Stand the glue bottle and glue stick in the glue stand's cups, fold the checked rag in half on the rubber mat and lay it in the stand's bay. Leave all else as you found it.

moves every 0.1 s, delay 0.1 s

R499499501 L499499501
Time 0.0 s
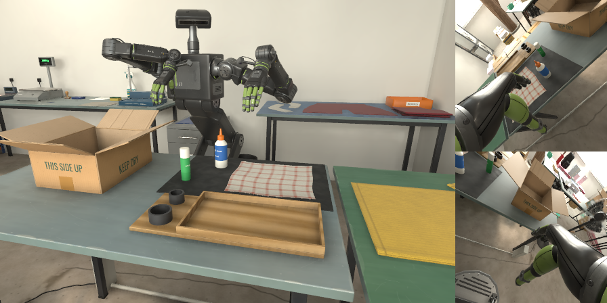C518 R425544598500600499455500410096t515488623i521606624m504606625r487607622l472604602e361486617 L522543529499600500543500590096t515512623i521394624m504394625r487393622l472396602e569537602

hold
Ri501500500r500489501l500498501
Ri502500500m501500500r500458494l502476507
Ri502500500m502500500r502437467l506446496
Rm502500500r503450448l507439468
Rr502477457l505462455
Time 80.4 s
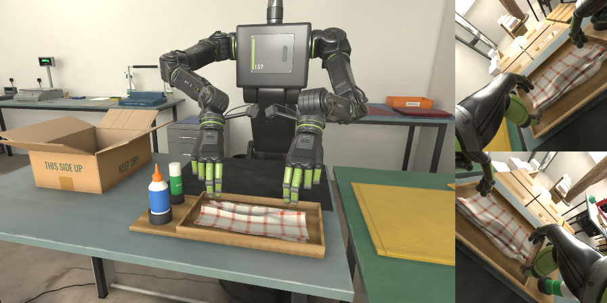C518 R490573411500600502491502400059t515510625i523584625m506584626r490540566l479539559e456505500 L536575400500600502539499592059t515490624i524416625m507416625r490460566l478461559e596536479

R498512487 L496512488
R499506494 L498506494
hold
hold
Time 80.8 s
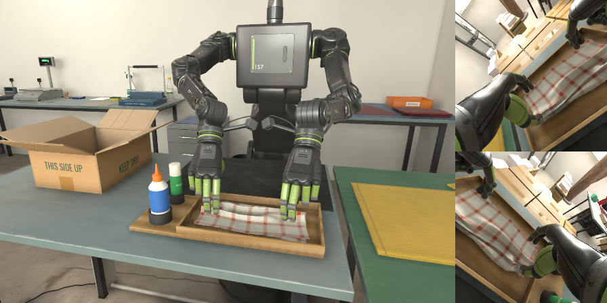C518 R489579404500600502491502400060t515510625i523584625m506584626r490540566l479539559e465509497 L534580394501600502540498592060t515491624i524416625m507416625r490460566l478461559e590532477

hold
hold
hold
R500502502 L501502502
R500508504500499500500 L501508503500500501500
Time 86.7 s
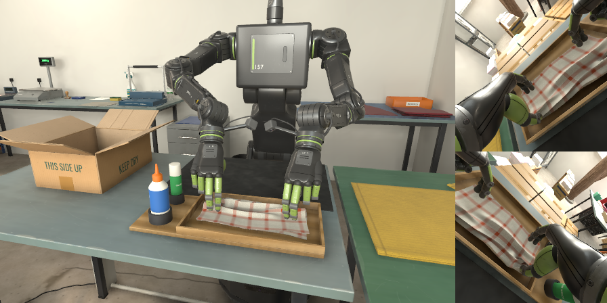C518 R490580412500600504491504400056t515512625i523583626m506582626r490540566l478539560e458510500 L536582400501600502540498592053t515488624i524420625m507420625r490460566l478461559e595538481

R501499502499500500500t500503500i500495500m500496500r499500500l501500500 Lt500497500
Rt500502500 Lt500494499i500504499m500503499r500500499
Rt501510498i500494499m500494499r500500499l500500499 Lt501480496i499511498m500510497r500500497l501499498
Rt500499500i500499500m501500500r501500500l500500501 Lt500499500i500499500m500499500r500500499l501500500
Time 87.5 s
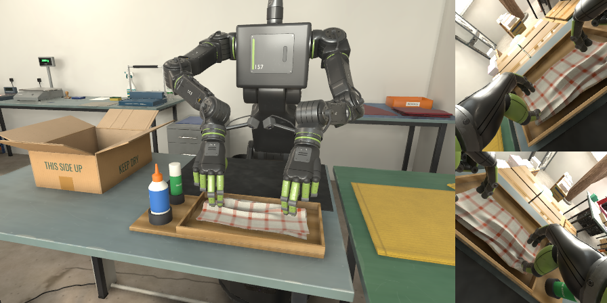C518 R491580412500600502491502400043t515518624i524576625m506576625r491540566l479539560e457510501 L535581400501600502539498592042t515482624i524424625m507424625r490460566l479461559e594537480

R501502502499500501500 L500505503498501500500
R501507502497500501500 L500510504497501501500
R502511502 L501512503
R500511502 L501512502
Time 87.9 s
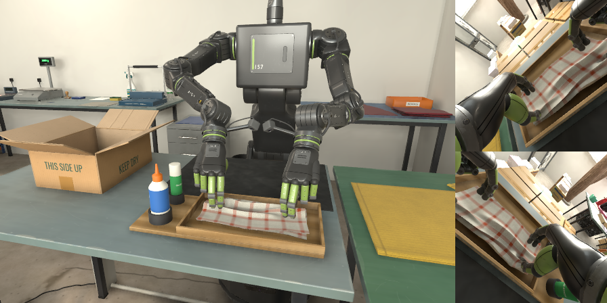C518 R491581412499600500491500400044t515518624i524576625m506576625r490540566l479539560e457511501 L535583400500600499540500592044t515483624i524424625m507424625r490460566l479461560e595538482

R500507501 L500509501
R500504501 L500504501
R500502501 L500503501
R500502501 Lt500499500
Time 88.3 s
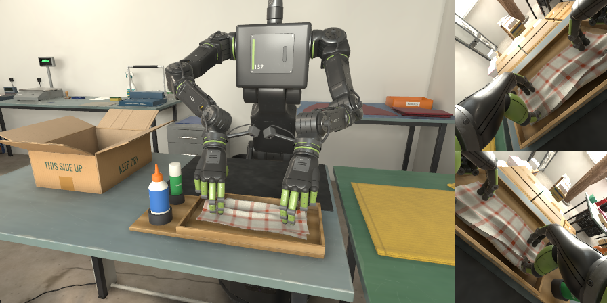C518 R491585412499600499491499400044t515518624i524576625m506576625r490540566l479539560e458513501 L535587400500600499540501591045t515484624i524424625m507424625r490460566l479461560e594539482

R500503501
Lt501498500
hold
R500503502
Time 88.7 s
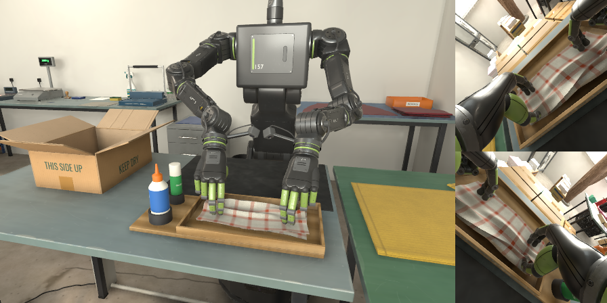C518 R491585412500600499491499400044t515517624i523576625m506576625r490540566l479539560e459513501 L535587400500600499540501591045t514484624i524424625m507424625r490460566l479461560e594539482

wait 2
Ri498515500m498513501
Ri497512501m498516502 Lt502497500
Ri498510500m498516501
Ri499506500m499516500
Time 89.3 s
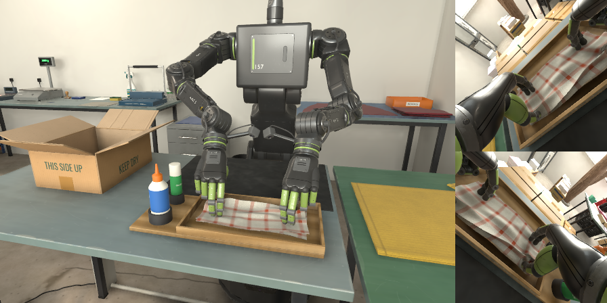C518 R491585412500600499491499400052t515518624i521587626m505585626r490540566l479539560e459513501 L535587400500600499540501592045t515483624i524424625m507424625r490460566l479461560e594539482

Ri500506500m500515499
hold
Ri500504500m500507500
Ri500504500
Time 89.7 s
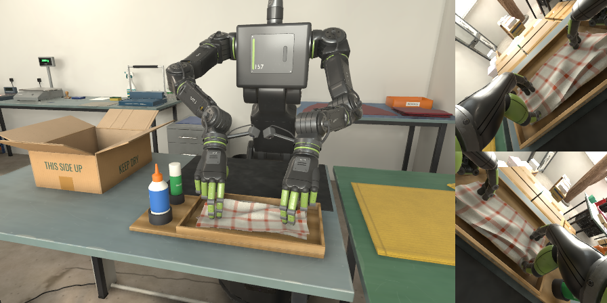C518 R491585412500600499491499400062t515519624i521593626m504598625r490540566l479539560e459513501 L535587400500600499540501591045t515483624i524424625m507424625r490460566l479461560e594539482

Ri500504500 Lt502497500
Ri500504500
Ri500505500
Lt502496501
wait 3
Li497491500m497492500
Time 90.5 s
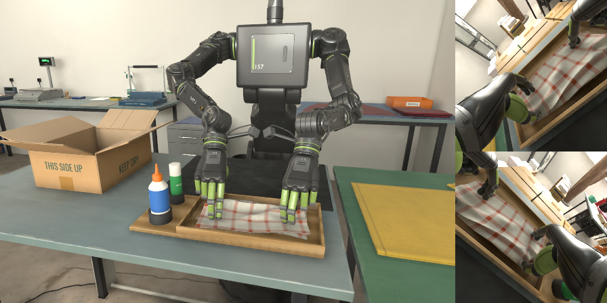C518 R491585412500600499491499400067t515518624i521601626m504599625r490540566l479539560e459513501 L535587400500600499540501591044t515483625i524424625m507424625r490460566l479461560e594539482

Li497488501m498484502
Li497492501m498484502
Li499495500m500484500
Li500495500m500487498
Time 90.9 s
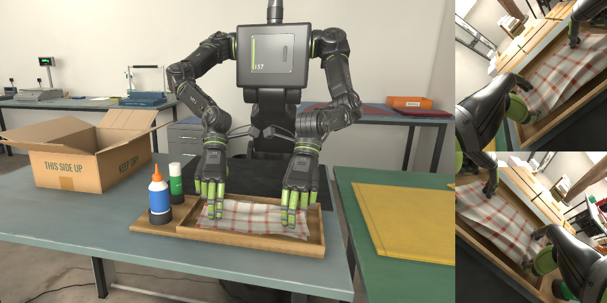C518 R491585412500600499491499400067t515518624i521601626m504599625r490540566l479539560e459513501 L535587400500600499540501591056t515482625i520413626m504409627r490460566l479461560e594539482

hold
Li500496500
Li500496500m500499500
hold
Li500496500
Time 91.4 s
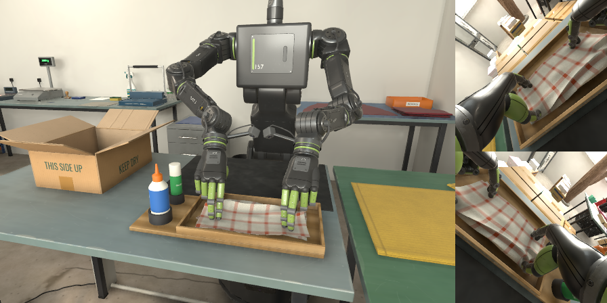C518 R491585412500600499491499400067t515518624i521601626m504599625r490540566l479539560e459513501 L535587400500600499540501591066t515482625i521405626m504398625r490460566l479461560e594539482

Li500496499
Li500496499
R499502501 L501502502i500496499
R499495501 L501496502i500498500
R500487501 L500488502i500499500
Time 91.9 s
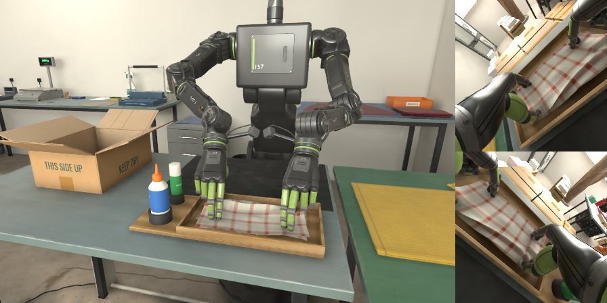C518 R491585412500600499491499400067t515518624i521601626m504599625r490540566l479539560e459513501 L535587401500600499540501591068t515482625i521400625m504398625r490460566l479461560e594539482

R500482501 L500482501i500499500
R500482502 L501481502
R500489502 L501488502
hold
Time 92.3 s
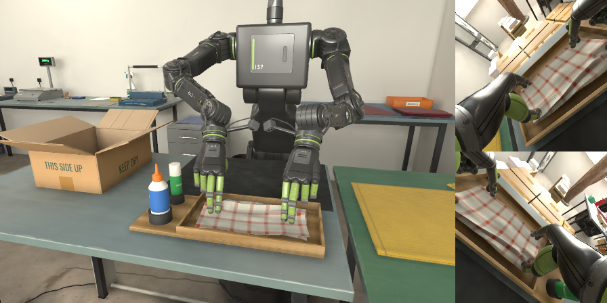C518 R491579412500600499491499400069t515518624i521601626m504601626r490540566l479539560e456510502 L535581401500600499540501592067t517480625i521398625m504398625r490460566l479461560e595538482

R500499501
hold
R499499500t500477501i503499500m502499500 L501495502t498516499i503513500m502513500
R497499498t500476501 L503486506
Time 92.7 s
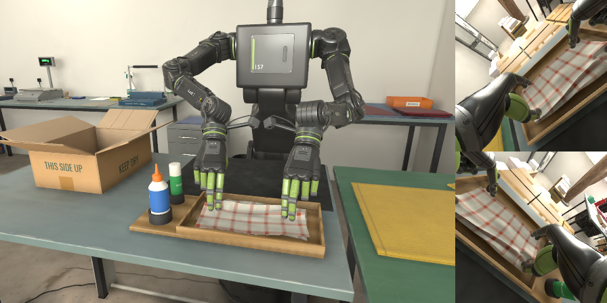C518 R491579412500600499491499400069t515518624i521601626m504601626r490540566l479539560e456510502 L535581401500600499540501592067t517480625i521398625m504398625r490460566l479461560e595538481

R495499496 L506476511
R494500495501500500500 L511467519
R493500494 L516463526
R495500495 L521467534
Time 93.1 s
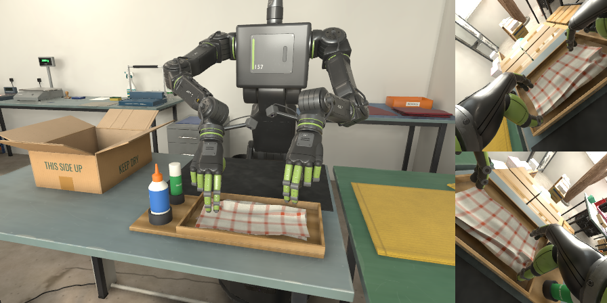C518 R488579410500600500491500400091t515494625i524600626m506600626r490540566l479539560e458510501 L539569406499600498540502592069t515495624i524411625m506411625r490460566l479461560e603540483

R496500496500500500500 L523473539501500499500
R497500498 L523477540
R497499498 L521480536
R498499499500500500500 L516485528502500500500
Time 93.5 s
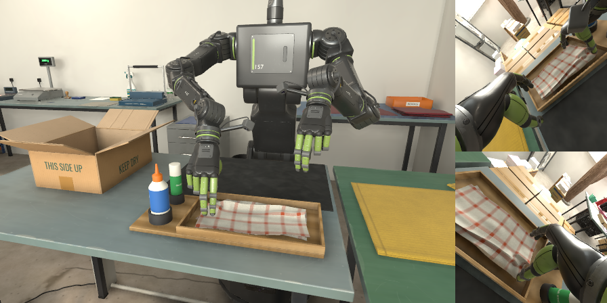C518 R487580408500600501491501400091t515494625i524600626m506600626r490540566l479539560e459511500 L547559420500600498540501592070t515495624i524411625m506411625r490460566l479461560e611542487

R499499500 L510490519
L505495509
hold
hold
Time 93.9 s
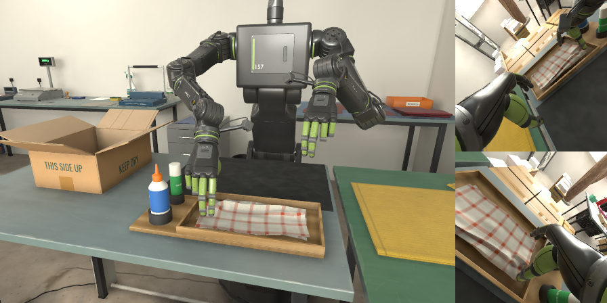C518 R486580407500600501491501400091t515494625i524600626m506600626r490540566l479539560e460511500 L552555428499600500540500592070t515495624i524411625m506411625r490460566l479461560e617543489

hold
hold
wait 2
R499498502
hold
